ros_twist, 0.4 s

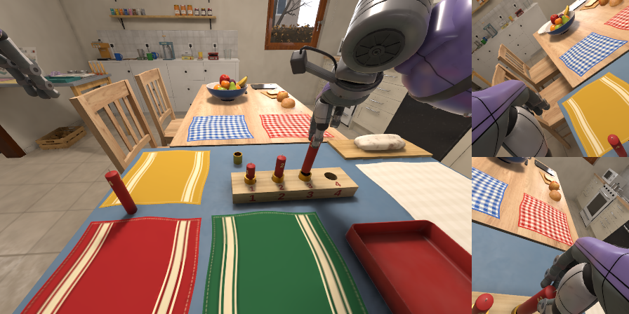R 555 -204 154, 0 0 -100, 92 -40 0, 14, tips 16 32 124, 24 60 125, 7 61 125, -10 43 56. L 486 302 267, 0 0 -100, -100 0 0, 96, tips 15 12 123, 21 -106 124, 4 -106 125, -13 -107 122. Base. Camera 236 -4 333, 82 -4 -57, -5 -100 0

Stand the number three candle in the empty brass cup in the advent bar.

right_twist: {linear: {x: 0.001, y: 0.000, z: -0.014}, angular: {x: -0.04, y: 0.01, z: 0.00}}
right_gripper: {position: 0.001}
right_thumb: {thumb_x: 0.000, thumb_y: 0.000, thumb_z: 0.000}
right_index: {index_x: 0.000, index_y: 0.000, index_z: 0.000}
right_middle: {middle_x: 0.000, middle_y: 0.000, middle_z: 0.000}
right_ring: {ring_x: 0.000, ring_y: 0.000, ring_z: 0.000}
left_twist: {linear: {x: 0.000, y: 0.000, z: 0.000}, angular: {x: 0.00, y: 0.00, z: 0.00}}
left_gripper: {position: 0.096}
left_thumb: {thumb_x: 0.000, thumb_y: 0.000, thumb_z: 0.000}
left_index: {index_x: 0.000, index_y: 0.000, index_z: 0.000}
left_middle: {middle_x: 0.000, middle_y: 0.000, middle_z: 0.000}
left_ring: {ring_x: 0.000, ring_y: 0.000, ring_z: 0.000}
cmd_vel: {linear: {x: 0.000, y: 0.000}, angular: {z: 0.000}}
